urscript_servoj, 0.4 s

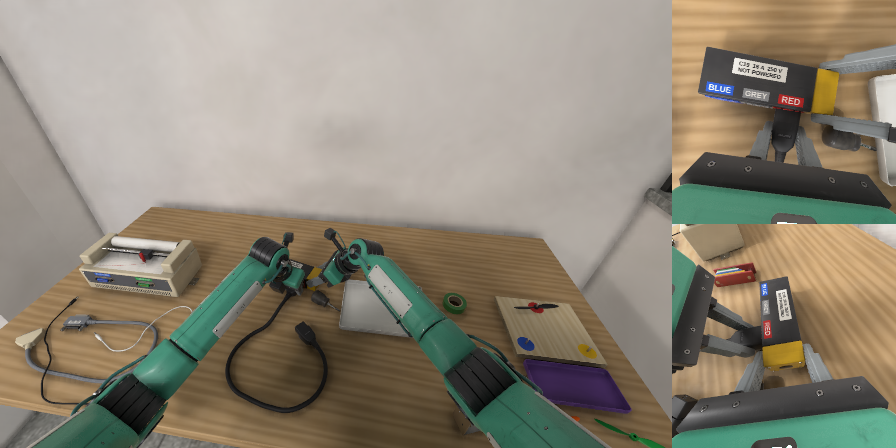R joints 50 -3 -41 50 -120 58 -47, 759 109 838, 25 68 -69, 94 -35 0, 55. L joints 39 19 -35 81 -148 83 10, 717 171 826, 35 -13 -93, -35 -94 0, 33. Torso joints 669. Camera 140 7 1476, 81 5 -58, 7 -100 0
servoj([0.8729, -0.0448, -0.7070, 0.8726, -2.0933, 1.0053, -0.8152]) # right
rq_move(128) # right
servoj([0.6811, 0.3288, -0.6093, 1.4141, -2.5842, 1.4506, 0.1667]) # left
rq_move(179) # left
set_torso([0.669])

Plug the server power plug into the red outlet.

servoj([0.8706, -0.0508, -0.7144, 0.8456, -2.0963, 1.0013, -0.8316]) # right
rq_move(152) # right
servoj([0.6999, 0.3159, -0.6130, 1.3772, -2.5830, 1.4400, 0.1576]) # left
rq_move(202) # left
set_torso([0.668])
